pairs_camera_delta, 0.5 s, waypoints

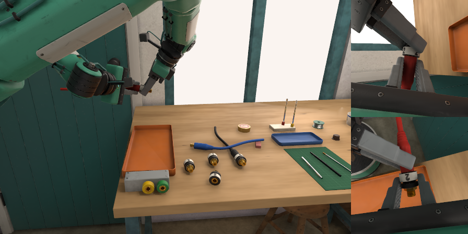R -100 -93 817, -55 67 50, 7 -56 82, 28. L -136 -97 812, 47 -2 88, -19 97 12, 21. Camera 1208, -1 -93 -36

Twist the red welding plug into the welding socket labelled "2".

R: position x=+1 y=+0 z=+0 rotation rx=+0.0 ry=-0.1 rz=+0.1 grip=+15 | L: position x=+0 y=+1 z=-1 rotation rx=+0.1 ry=+0.1 rz=+0.0 grip=-21
